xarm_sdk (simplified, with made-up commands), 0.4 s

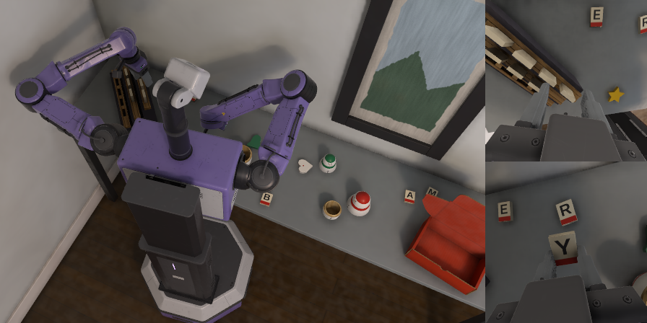R 383 1 81, 47 9 -88, -9 -99 -15, 35. L 416 291 207, 5 -15 -99, -42 -90 11, 52. Base. Camera -561 -323 1595, 47 10 -88, 25 -97 2
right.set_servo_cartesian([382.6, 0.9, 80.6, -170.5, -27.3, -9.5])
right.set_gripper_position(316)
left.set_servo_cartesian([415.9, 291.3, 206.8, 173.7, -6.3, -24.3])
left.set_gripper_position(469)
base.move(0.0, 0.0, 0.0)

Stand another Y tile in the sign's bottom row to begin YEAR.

right.set_servo_cartesian([396.3, 42.8, 103.0, -168.2, -43.9, 1.0])
right.set_gripper_position(227)
left.set_servo_cartesian([427.1, 225.7, 216.7, 173.3, 1.7, -5.6])
